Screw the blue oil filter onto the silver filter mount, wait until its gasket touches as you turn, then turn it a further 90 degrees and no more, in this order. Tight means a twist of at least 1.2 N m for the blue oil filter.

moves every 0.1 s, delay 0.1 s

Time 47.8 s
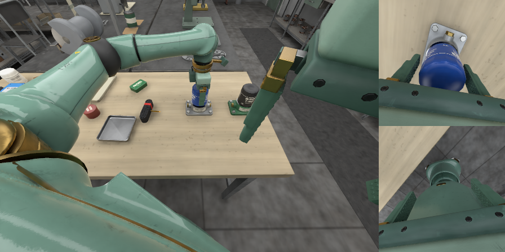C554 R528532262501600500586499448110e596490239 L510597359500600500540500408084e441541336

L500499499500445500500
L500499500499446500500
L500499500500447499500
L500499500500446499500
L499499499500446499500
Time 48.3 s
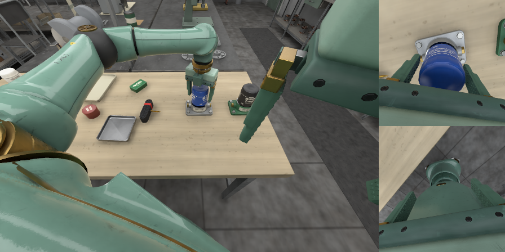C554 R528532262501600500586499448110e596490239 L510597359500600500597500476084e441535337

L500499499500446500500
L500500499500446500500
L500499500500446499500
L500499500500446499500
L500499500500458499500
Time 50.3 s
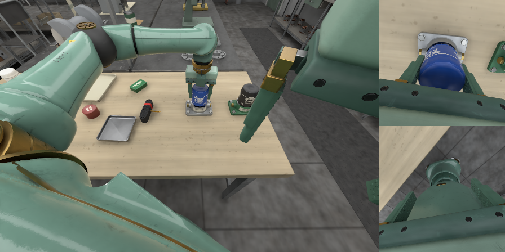C554 R528532262501600500586499448110e596490239 L510597359500600500595500468067e441536336

L499499499501556501500
L499499499501556501500
L499500499501555501500
L499500500501555501500
L499500500501556501500
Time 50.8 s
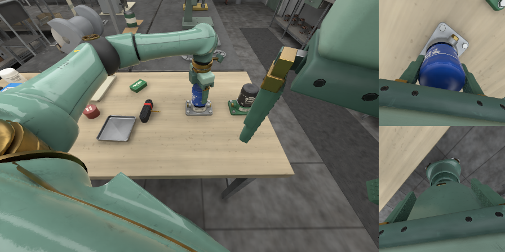C553 R528532262501600500586499448110e596490239 L510597359500600499510499401067e441542336

L499500500501556500500
L499500500501556500500
L499500500501555500500
L499500500501555500500
L499500500501555500500
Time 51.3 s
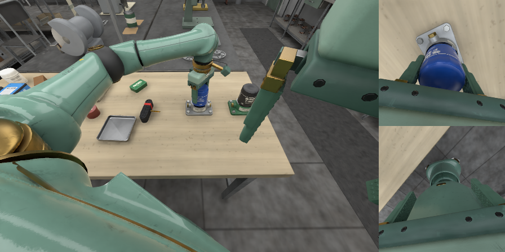C553 R528532262501600500586499448110e596490239 L510597359500600499425499433067e442548336

L499500500501556500500
L499500500501555500500
L499500500501556500500
L499500500501556500500
L499500500501555499500
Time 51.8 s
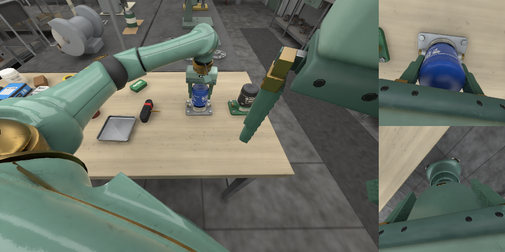C554 R528532262501600500586499448110e596490239 L510597359499600499409500541067e443553334

L500500500501555499500e503515496
L500500500501556499500
L500500500501556499500
L500500500500556500500
L500500500500555500500
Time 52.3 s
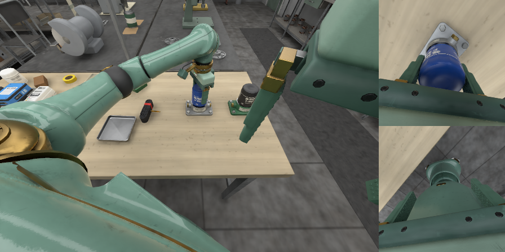C553 R528533262501600500586499448110e596490239 L510597359499600500490500599067e445560333

L500500500500543500500e505513495
L500500499500521500500
hold
hold
L500500499500500500516
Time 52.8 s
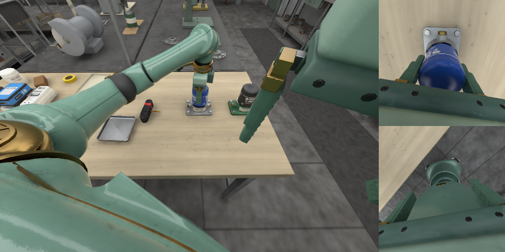C554 R528533262501600500586499448110e596490239 L510597359500600500519500598067e447563331

hold
hold
hold
L500499500500496500500
L500499500500477499500
L499499500500456499500
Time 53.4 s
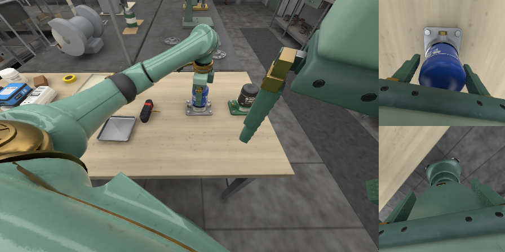C554 R528533262501600500586499448110e596490239 L510598359500600500512500599083e446562332

L499499500500446500500
L500499500500444500500
L500499499500444500500
L499499499500444500500
L500499500500445499500
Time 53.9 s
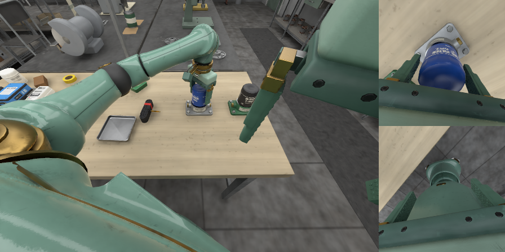C554 R528533262501600500586499448110e596490239 L510598359500600500423500563083e443555334

L500499500500445499500e497492502
L500499500500444500500
L500499499500444500500
L500499499500445500500
L500499500500445500500
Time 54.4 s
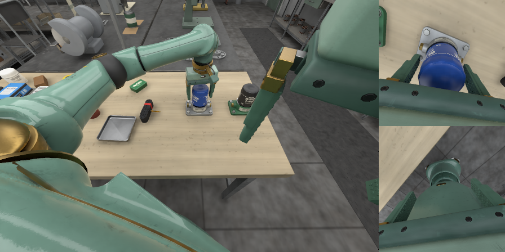C554 R528533262501600500586499448110e596490239 L510598359500600500411500455083e442549335

L499499500500445500500
L499499499500444499500
L500499499500444499500
L500499500500445500500
L500499500500445500500
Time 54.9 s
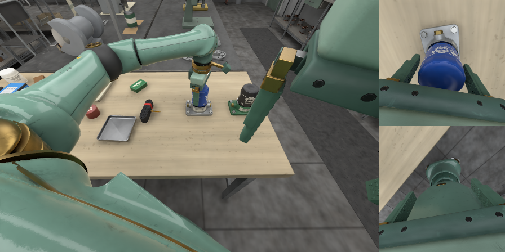C553 R528533262501600500586499448110e596490239 L510598359500600500484500401083e441543336

L500499499500445499500
L500499499500444499500
L500500500499444499500
L500499500499445499500
L500499499500445500500
